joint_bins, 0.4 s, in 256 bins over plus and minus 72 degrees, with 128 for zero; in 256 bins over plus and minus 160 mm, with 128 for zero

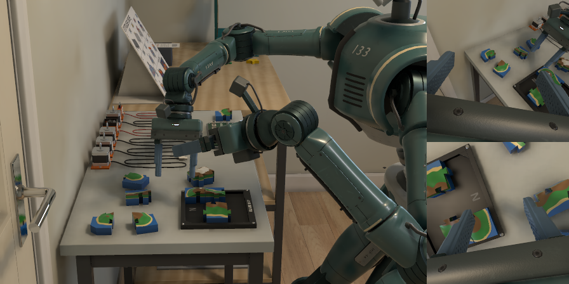R joints 85 28 -94 89 -86 63 -21, 502 -22 80, 6 38 -92, 99 -16 0, 66. L joints 8 50 13 132 -102 65 -13, 448 237 246, 70 -60 -40, -68 -73 -10, 110. Torso joints 353. Base. Camera 477 1352 673, -4 -93 -35, -100 4 0

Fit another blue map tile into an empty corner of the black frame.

133 117 122 90 130 150 115 154 128 128 128 128 128 128 128 255 128 128 128 128
